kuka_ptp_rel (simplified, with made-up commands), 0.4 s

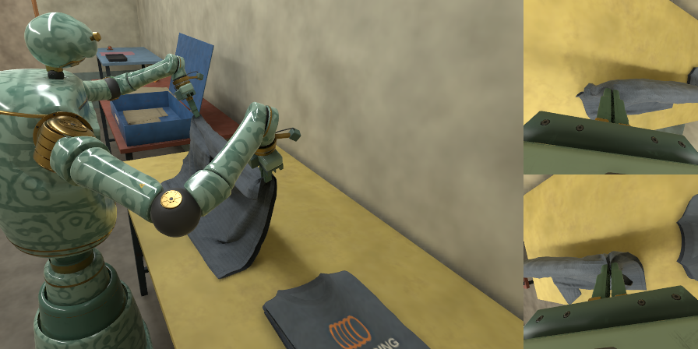R joints 71 59 -45 100 121 -107 66, 531 -303 280, 29 34 -89, 11 -94 -32, 5. L joints 71 60 -46 101 121 -105 65, 528 306 277, 29 -34 -89, -10 -94 33, 2. Torso joints 335. Base. Camera 107 -1069 726, 42 79 -45, 89 -45 4

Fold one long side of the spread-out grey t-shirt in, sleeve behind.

R: PTP_REL {A1 0.75, A2 0.21, A3 0.13, A4 0.48, A5 0.75, A6 -0.70, A7 0.83}
R: GRIP(6.6)
L: PTP_REL {A1 0.95, A2 0.15, A3 0.11, A4 0.25, A5 0.87, A6 -0.87, A7 0.77}
L: GRIP(0.0)
SET_torso({t1 -5.6})
